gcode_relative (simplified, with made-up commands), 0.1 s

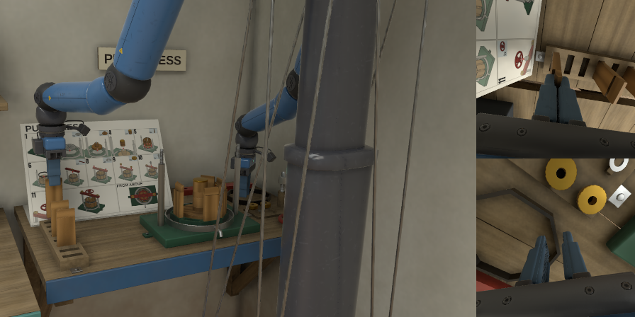R 510 -226 784, -1 1 -100, -68 73 1, 22. L 537 367 883, 0 0 -100, -100 3 0, 7. Base. Camera -803 650 1270, 82 -53 -23, -53 -85 5

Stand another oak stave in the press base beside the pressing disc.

T2 G91 G1 X-4.6 Y-21.0 Z7.9 A0.0 B0.0 C0.0 S0.0
